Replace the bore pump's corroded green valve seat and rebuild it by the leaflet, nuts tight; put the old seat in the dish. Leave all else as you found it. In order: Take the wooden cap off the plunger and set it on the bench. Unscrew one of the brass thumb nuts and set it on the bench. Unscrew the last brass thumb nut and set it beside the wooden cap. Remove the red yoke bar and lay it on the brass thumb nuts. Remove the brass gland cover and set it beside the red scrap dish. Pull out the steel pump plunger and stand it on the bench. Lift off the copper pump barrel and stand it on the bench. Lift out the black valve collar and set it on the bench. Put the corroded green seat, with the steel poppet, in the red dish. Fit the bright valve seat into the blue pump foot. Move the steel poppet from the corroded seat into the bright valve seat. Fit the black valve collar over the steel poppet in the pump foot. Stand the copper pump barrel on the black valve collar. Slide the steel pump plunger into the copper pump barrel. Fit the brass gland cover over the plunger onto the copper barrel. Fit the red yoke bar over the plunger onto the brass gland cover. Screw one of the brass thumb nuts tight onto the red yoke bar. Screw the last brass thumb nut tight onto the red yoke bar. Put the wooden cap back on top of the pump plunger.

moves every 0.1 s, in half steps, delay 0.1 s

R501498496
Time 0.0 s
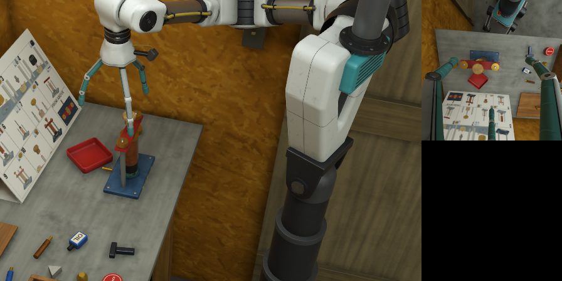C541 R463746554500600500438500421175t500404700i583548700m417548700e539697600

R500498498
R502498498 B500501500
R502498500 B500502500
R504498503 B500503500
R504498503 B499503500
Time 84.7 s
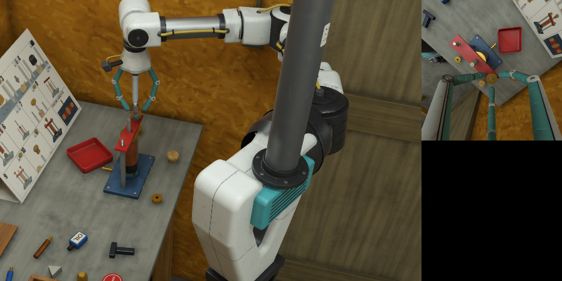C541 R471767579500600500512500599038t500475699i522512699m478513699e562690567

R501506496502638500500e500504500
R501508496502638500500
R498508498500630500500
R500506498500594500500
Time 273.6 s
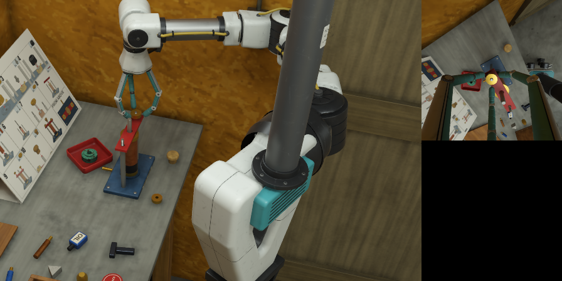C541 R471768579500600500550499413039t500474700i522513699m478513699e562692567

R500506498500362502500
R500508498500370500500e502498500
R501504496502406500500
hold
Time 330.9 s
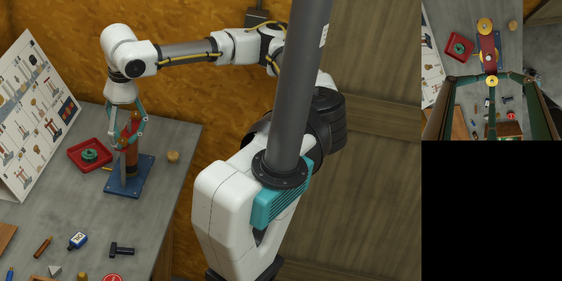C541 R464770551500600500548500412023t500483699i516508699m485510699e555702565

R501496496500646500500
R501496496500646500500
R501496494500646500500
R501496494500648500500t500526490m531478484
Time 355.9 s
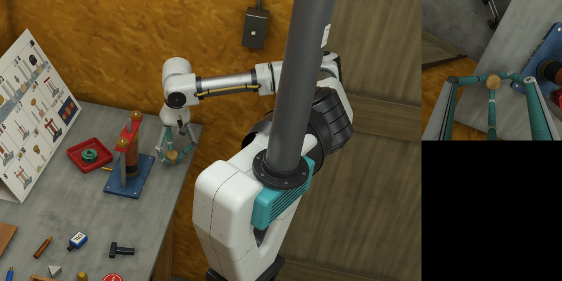C541 R497809581500600500402500522018t500487698i516510699m489507699e584713559

R498404498
R499380496
R495364493
R491358491
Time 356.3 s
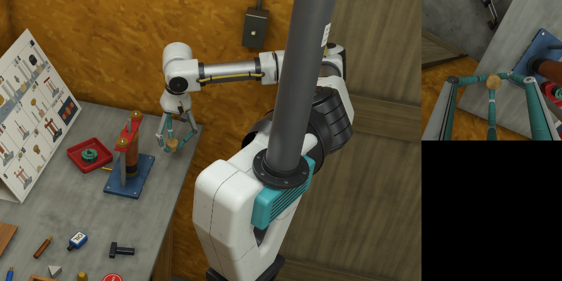C541 R497794582500600500402499522018t500487698i516510699m489507699e586707561

R484358487t500515495i476483489m523489490
R478358485
R467362477e469460516
R458368471
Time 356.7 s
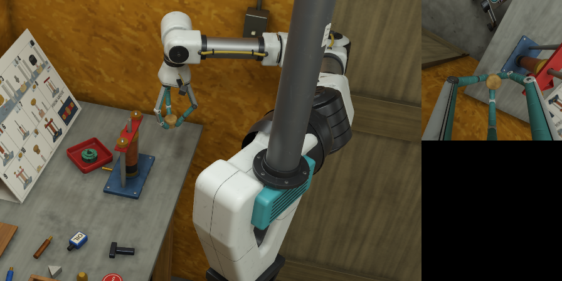C541 R493768580499600500402499522018t500486698i517509699m490508699e584701563

R447386464i475485488
R436410458
R423442450
R411470444
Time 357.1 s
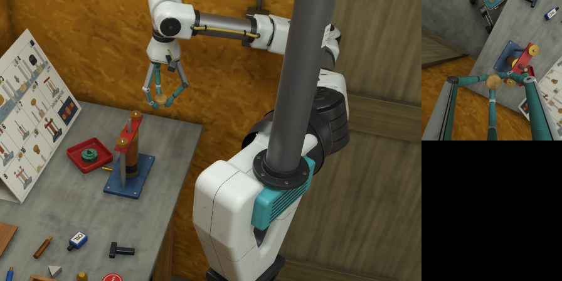C541 R485754575500600500402500522018t500486698i517509699m490508699e573697565

R410494442
R417510447
R441520461t501515495i474486489
R465526474
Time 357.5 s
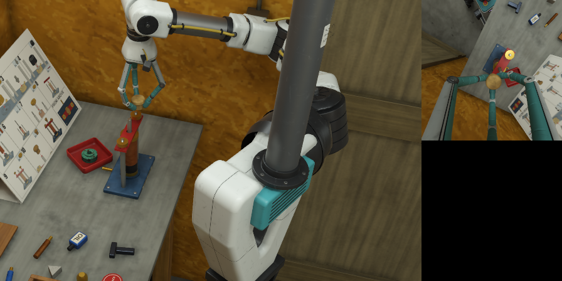C541 R471753566500600500402500521018t500486698i517509699m490508699e559700565

R486522488
hold
hold
hold
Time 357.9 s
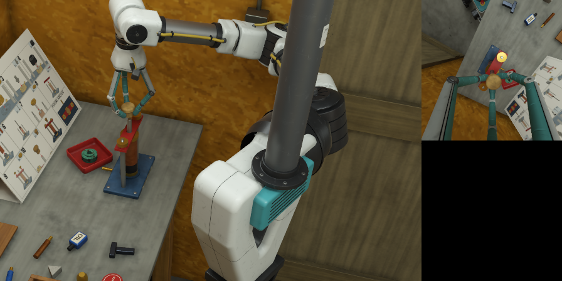C541 R468756565500600500402500522018t500487698i516509699m489508699e558702565

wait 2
R500500498
R502504498
R504508501
R504508501
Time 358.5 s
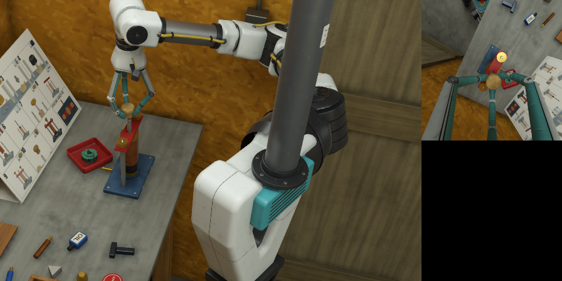C541 R468757565500600500402500522018t500487698i516509699m489508699e558702565

R502508500
R500508498
R501510496t501515495i473485488m522488490
R501510496t501515495
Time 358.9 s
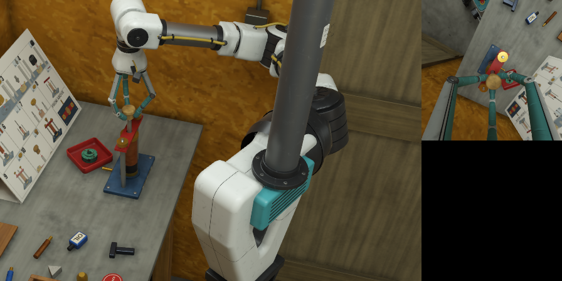C541 R468759565500600500402500522018t500487698i516509699m489508699e559703565

R501510496t501515495
R501510496t501514496
R501510496t501514496
R501510496t501515496m522488491
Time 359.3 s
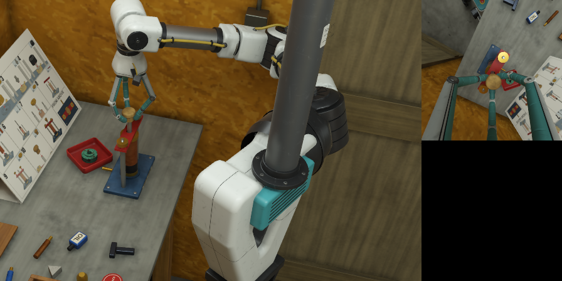C541 R468761565500600500402500522018t500486699i516509699m489507699e559704564

R500510498t501515495
R500510498t501515495m522489491
R500510498t501515495
R501510496t501515495i473485488
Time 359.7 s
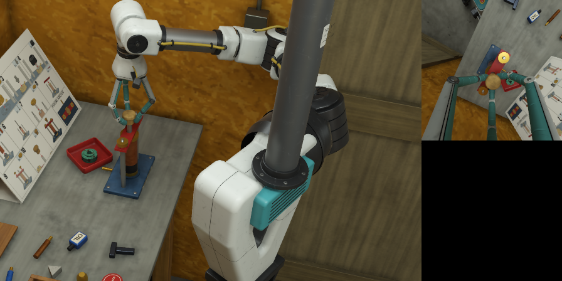C541 R468763565500600500402500522018t500486699i516509699m489507699e559704564

R501510496t501515495i474485488
R501496496t501515495m521489491
Rt501515495
Rt501516495
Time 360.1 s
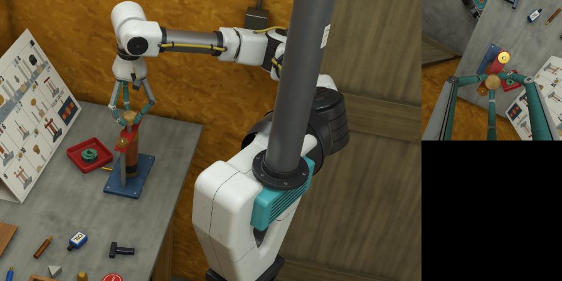C541 R468763565500600500402499522018t500486699i515509698m489507699e559705564

Rt501516495m522490491
Rt501516494
Rt501515494
Rt501519493i468480484m527487488
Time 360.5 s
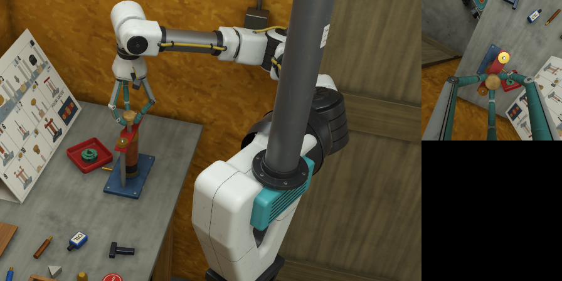C541 R468763565500600500402500522017t500486699i515510698m489507699e559705564

R501502496t501530487i456473473m539480478
R501504496t501532486i454472472m541479477
R501506496t501532486i454471471
R501508496t501531486i456472473
